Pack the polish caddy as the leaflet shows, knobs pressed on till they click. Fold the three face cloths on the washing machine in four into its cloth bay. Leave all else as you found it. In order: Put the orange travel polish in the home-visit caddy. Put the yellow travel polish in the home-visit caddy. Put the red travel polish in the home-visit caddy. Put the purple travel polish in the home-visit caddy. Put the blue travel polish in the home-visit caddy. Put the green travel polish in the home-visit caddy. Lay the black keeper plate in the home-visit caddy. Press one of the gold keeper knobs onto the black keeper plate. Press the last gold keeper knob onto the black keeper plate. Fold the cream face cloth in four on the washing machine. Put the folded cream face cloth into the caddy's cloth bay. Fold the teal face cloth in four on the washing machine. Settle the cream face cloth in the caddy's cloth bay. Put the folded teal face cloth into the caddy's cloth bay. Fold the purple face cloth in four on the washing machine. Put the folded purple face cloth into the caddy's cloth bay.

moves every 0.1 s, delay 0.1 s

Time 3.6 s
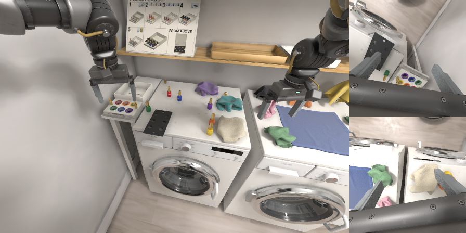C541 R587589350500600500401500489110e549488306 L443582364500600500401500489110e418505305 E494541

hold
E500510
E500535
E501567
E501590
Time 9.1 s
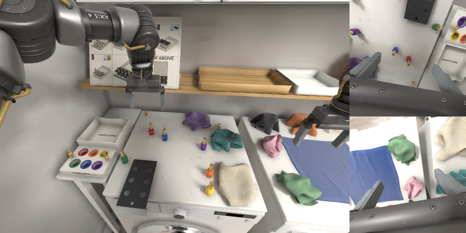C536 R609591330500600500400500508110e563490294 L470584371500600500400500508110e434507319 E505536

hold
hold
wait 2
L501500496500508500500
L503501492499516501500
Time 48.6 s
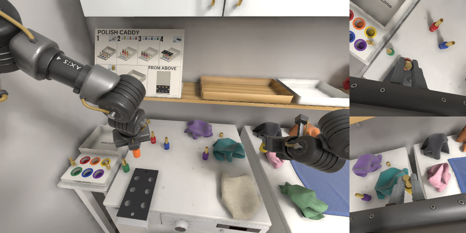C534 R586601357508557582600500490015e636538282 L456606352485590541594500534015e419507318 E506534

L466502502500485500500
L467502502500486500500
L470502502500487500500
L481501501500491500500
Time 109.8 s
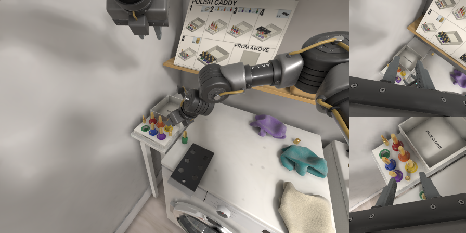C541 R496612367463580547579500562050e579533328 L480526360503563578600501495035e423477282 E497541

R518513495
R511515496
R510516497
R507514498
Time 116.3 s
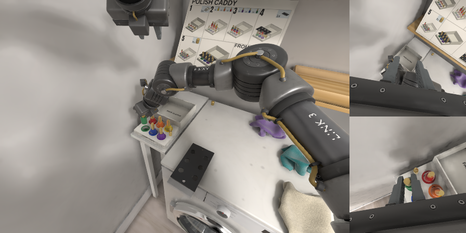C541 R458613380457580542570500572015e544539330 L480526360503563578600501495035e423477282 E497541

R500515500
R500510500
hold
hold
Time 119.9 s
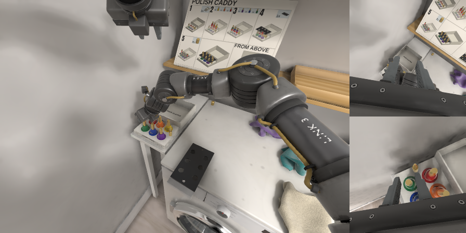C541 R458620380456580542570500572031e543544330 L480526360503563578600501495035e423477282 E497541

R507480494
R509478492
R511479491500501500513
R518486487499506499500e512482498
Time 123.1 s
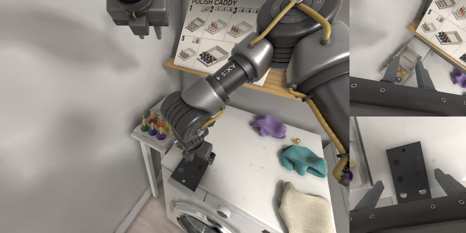C541 R517620331520593532585500447110e545515322 L480526360503563578600501495035e422477282 E497541

R499513500
R500517500
R500517500
R500517500
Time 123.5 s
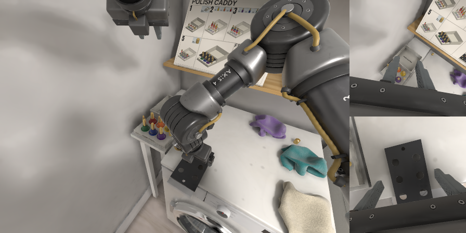C541 R516624331520593532585500447110e544519324 L480526360503563578600501495035e423477282 E497541

R500517500
R499517500
R499516500
R500511500
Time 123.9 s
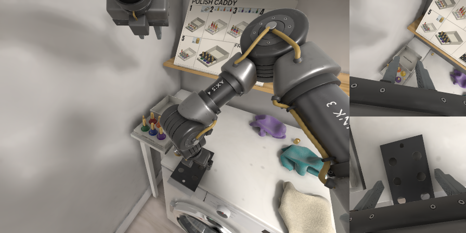C541 R516631331520593532585500447110e543525326 L480526360503563578600501495035e423477282 E497541

hold
hold
R500499500
hold
R500500500
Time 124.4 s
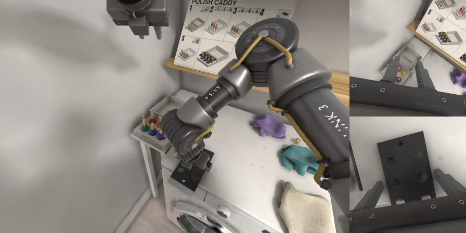C541 R516634331520593532585500447110e542527326 L480526360503563578600501495035e423477282 E497541

R500502500
R500504500
R500505500
R500505500
R500505500
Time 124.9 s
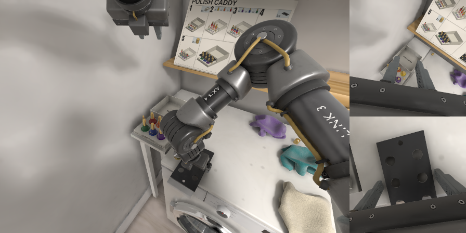C541 R516635331520593532585500447110e542528327 L480526360503563578600501495035e423477282 E497541

R500505500
R500506500
R500506500e497502500
R500505500
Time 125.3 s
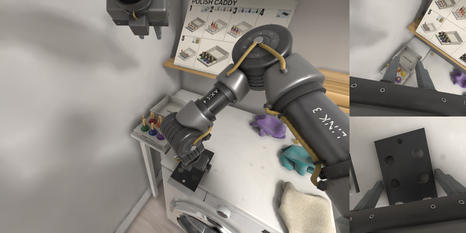C541 R516637331520593532585500447110e541530327 L480526360503563578600501495035e423477282 E497541

R500504500
hold
hold
hold
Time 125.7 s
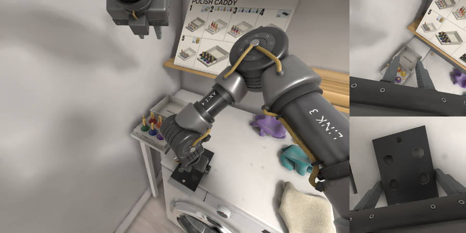C541 R516639331520593532585500447110e541531327 L480525360503563578600501495035e423477282 E497541

R500500500500500500495
hold
hold
hold
R500499500500501500494
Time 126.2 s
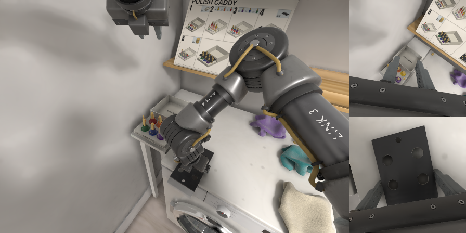C541 R516639331520593532585500447105e540531327 L480525360503563578600501495035e423477282 E497541

hold
R500500500500500500494
hold
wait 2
R500497500
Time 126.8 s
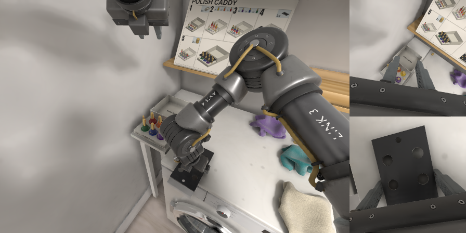C541 R516639331520593532584500447104e540531327 L480525360503563578600501495035e423477282 E497541

R500494500
R500491499
R500490499
R500485500
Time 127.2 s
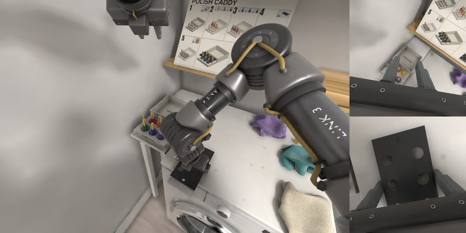C541 R516637331520593531584500446104e541530327 L480525360503563578600501495035e423477282 E497541

R500479500
R500475500
R500475500
R501484500
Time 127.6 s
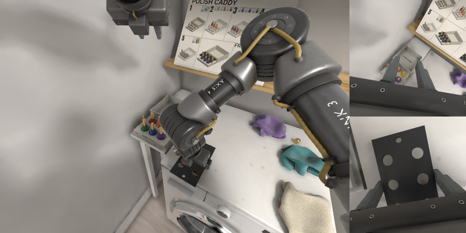C541 R516628331520593532585500447104e543523325 L480525360503563578600501495035e423477282 E497541

hold
hold
hold
hold
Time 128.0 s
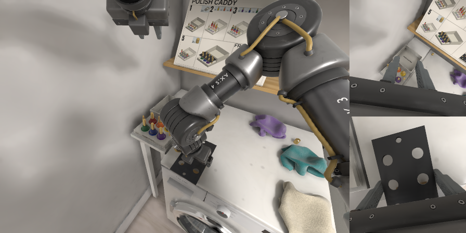C541 R516626331520593532584500446104e544520324 L480525360503563578600501495035e423477282 E497541

R500487499
R500475499
R500468500e508472488
R499470501500499500500
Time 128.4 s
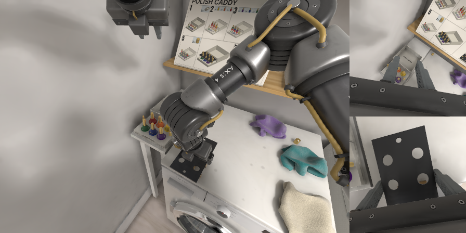C541 R516620331520593532584500447104e545517323 L480525360503563578600501495035e423477282 E497541

R494480507500494500500
R489491513499489500500
R486499517500486500500
R486500518500485500500
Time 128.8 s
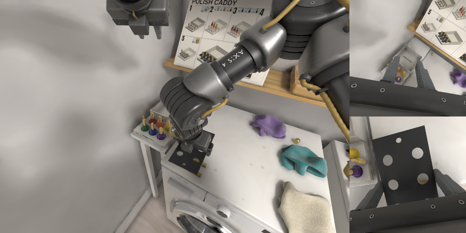C541 R513613334517593533589500455104e548510320 L480525360503563578600501495035e423477282 E497541

R486500517501485500500
R485499517500485500500
R485499516500485500500
R485499517500484500500
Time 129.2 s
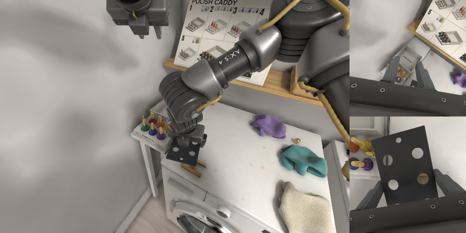C541 R508613341510593535597499475104e549512321 L480525360503563578600501495035e423477282 E497541

R486500517501484501500
R486500517501485501500
R485499516500485500500
R485499516500485500500e500502501
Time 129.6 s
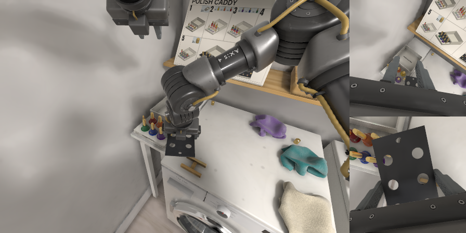C541 R502613348502593537600500496104e551514322 L480525360503563578600501495035e422477282 E497541

R485499516500485500500
R485499516501485500500
R486500516500485500500
R486500517500485501500
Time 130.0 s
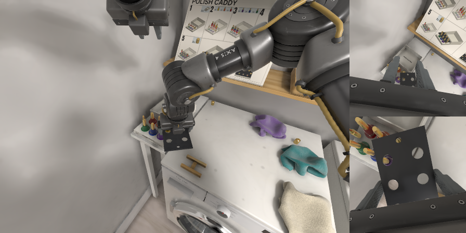C541 R496613354495593537599499517104e551515323 L480526360503563578600501495035e423477282 E497541

R486499517500485501500
R485499516501485500500
R485499515501485500500
R485499515500485500500
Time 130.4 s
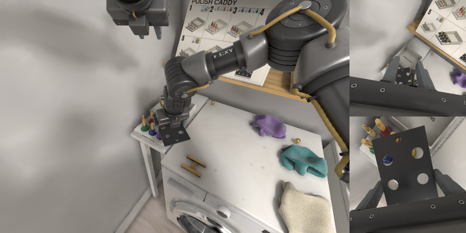C541 R490613361487593535593499537104e551517324 L480526360503563578600501495035e422477282 E497541

R486499515500485500500
R486500516500485500500
R486500516500485501500
R485499515500485501500
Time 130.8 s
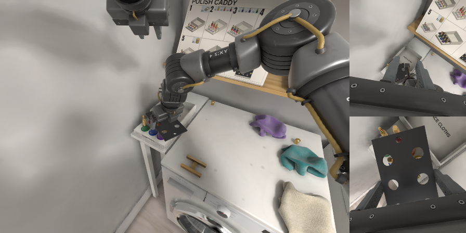C541 R484613367480593531583500555104e550520325 L480525360503563578600501495035e422477282 E497541

R486499515501485500500
R486499515501485500500
R486499515500485500500
R486499515500485501500
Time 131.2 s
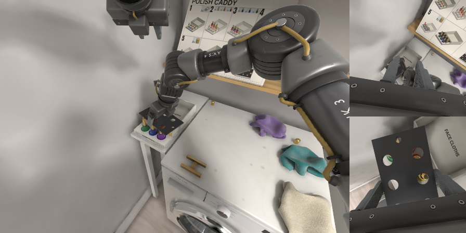C541 R479613373474593526570500572104e547523326 L480525360503563578600501495035e423477282 E497541

R486499516500485500500
R487500515501486500500
R491504509501491500500
R497509503e499512504
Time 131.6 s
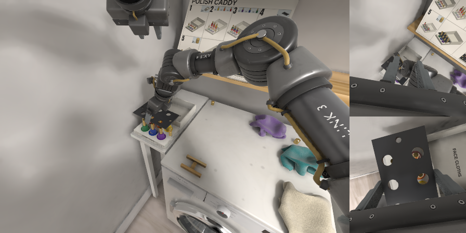C541 R473613379469593520554500584104e541527326 L480526360503563578600501495035e423477282 E497541

R500511500
R501512500
R500512500
R499511499
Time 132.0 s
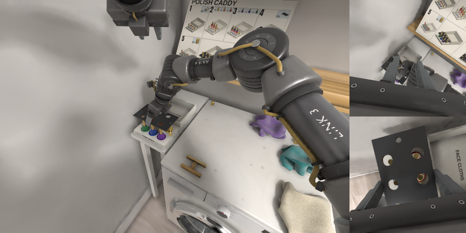C541 R473618380469593520553499585104e541531327 L480526360503563578600501495035e422477282 E497541

R500507499
hold
hold
hold
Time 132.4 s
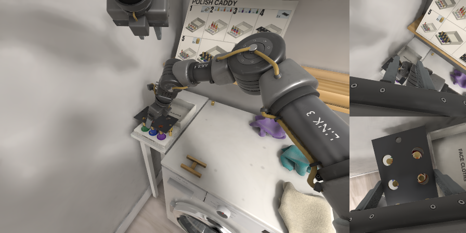C541 R473621380469593520553499585104e541533328 L480526360503563578600501495035e423477282 E497541

hold
R499501500499499500500
R499502500
R500504500
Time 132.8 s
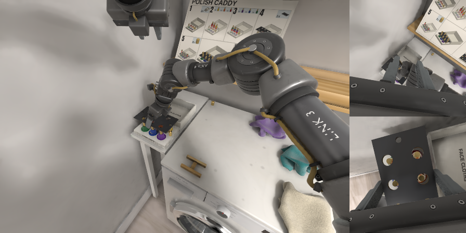C541 R473621380469593519553500585104e541533328 L480526360503563578600501495035e423477282 E497541

R501504500
R501505500
R500505500
R500505500
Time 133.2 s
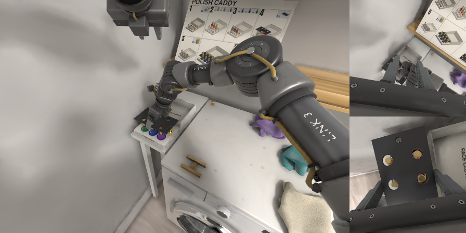C541 R473624380468593519553500585104e540535328 L480526360503563578600501495035e422477282 E497541

R500504500
R500504500
R500504500
R500504499
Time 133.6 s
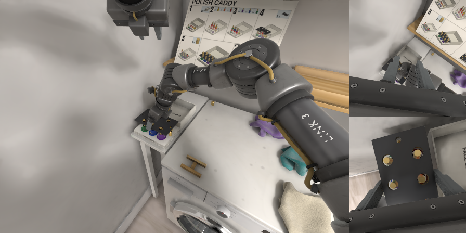C541 R473625380469593519553500585104e540537328 L480526360503563578600501495035e423477282 E497541

R500504499
R500505499
R500505500
hold
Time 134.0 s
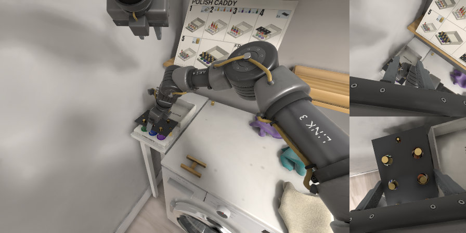C541 R473627379469593519553500585104e540538329 L480526360503563578600501495035e423477282 E497541

hold
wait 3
R500500500
R500502500
R500503500
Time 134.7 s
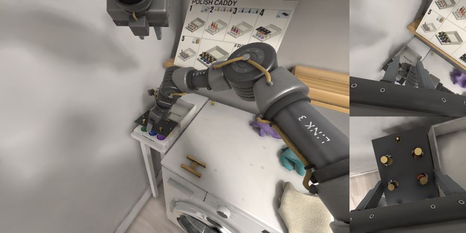C541 R473628380469593519553500585104e540538329 L480526360503563578600501495035e423477282 E497541

R500503499
R500502500
R500502500
R500502500
